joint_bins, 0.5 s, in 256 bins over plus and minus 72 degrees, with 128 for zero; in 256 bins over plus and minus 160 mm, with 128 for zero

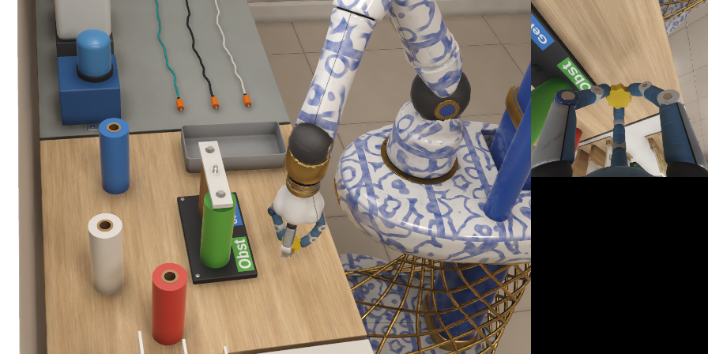R joints 0 25 39 130 -28 33 -67, 342 196 88, 0 1 -100, -61 79 1, 30, tips 0 -24 146, 21 11 146, -19 10 146. Torso joints 457. Base. Camera 597 1152 1212, -14 -70 -70, -99 9 11

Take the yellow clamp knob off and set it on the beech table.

106 142 103 129 114 110 164 26 128 128 128 128 128 128 128 128 128 128 128 128 128
